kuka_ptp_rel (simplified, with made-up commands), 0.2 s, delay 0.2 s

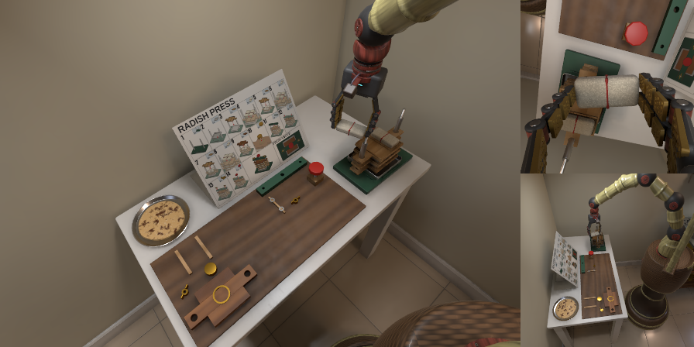R joints -10 23 26 81 1 49 44, 655 117 235, 1 1 -100, 56 83 1, 81. Torso joints 255. Camera 47 335 801, 62 6 -78, -1 -100 -8

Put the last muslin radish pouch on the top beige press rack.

PTP_REL {A1 3.11, A2 1.52, A3 0.18, A4 -1.06, A5 0.51, A6 -0.82, A7 2.12}
GRIP(79.5)
